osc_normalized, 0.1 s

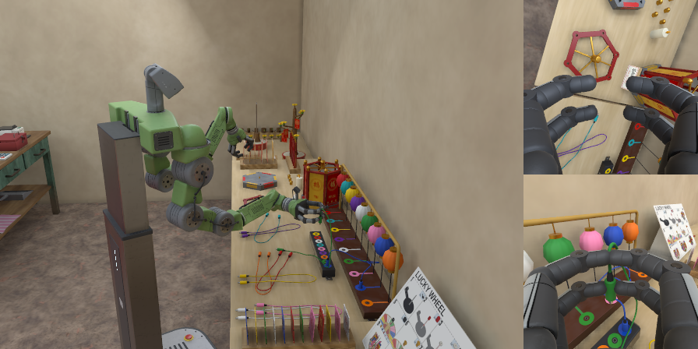R 557 -337 232, 29 -96 4, -96 -29 -1, 0, tips 19 -6 131, 18 5 132, -18 11 129, -18 -12 129. L 597 357 298, 49 16 -86, 87 -11 48, 28, tips 18 22 131, 18 -22 131, -18 -22 131, -18 22 131. Base. Camera -511 -1653 1019, 48 80 -34, 86 -52 0

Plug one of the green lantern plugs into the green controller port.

[0.019, -0.060, -0.155, 0.000, 0.000, 0.000, 1.00, 0.000, 0.000, 0.000, 0.000, 0.000, 0.000, 0.000, 0.000, 0.000, 0.000, 0.000, 0.000, 0.000, 0.000, 0.000, 0.000, 0.000, 0.000, 0.55, 0.000, 0.000, 0.000, 0.000, 0.000, 0.000, 0.000, 0.000, 0.000, 0.000, 0.000, 0.000, 0.000, 0.000, 0.000]
